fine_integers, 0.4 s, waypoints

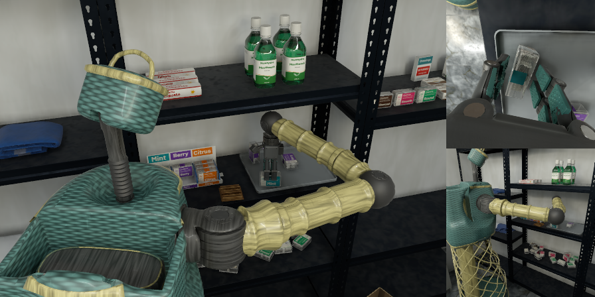R 719 -333 66, -1 0 -100, 100 8 -1, 48. Base. Camera -702 -350 1046, 85 12 -52, 13 -99 -3
71950,-33291,6591,-21332,-23012,55,4814,0,0,0

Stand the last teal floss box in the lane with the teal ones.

71945,-33292,6608,-21243,-22990,81,3012,1,0,-6
